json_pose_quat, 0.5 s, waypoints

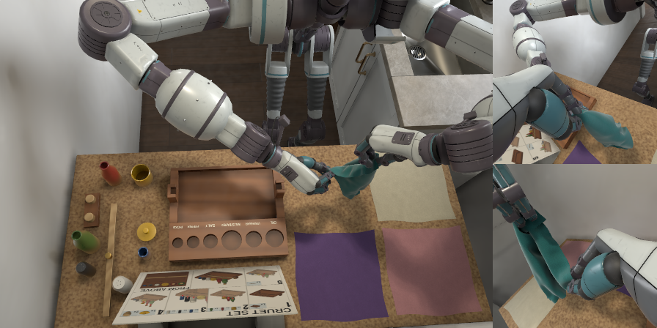R 583 -33 221, -28 76 -59, 94 35 0, 0, tips 21 48 154, 30 64 155, 6 60 155. L 605 54 359, 0 0 -100, 50 86 0, 0, tips 22 -50 151, 30 -69 153, 6 -68 153. Base. Camera 992 -303 1214, -40 4 -91, 3 100 3
{"right": {"position": [0.583, -0.033, 0.221], "rotation": [0.371, -0.506, -0.734, -0.259], "gripper": 0.000, "thumb": [0.021, 0.048, 0.154], "index": [0.030, 0.064, 0.155], "middle": [0.006, 0.060, 0.155]}, "left": {"position": [0.605, 0.054, 0.359], "rotation": [0.002, 0.260, 0.966, 0.000], "gripper": 0.000, "thumb": [0.022, -0.050, 0.151], "index": [0.030, -0.069, 0.153], "middle": [0.006, -0.068, 0.153]}, "base": [0.000, 0.000, 0.000]}

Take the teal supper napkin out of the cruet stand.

{"right": {"position": [0.585, -0.040, 0.230], "rotation": [0.323, -0.534, -0.746, -0.234], "thumb": [0.022, 0.063, 0.149], "index": [0.029, 0.052, 0.151], "middle": [0.007, 0.057, 0.152]}, "left": {"position": [0.605, 0.061, 0.354], "rotation": [0.004, 0.122, 0.993, -0.002], "thumb": [0.022, -0.053, 0.151], "index": [0.030, -0.067, 0.152]}}
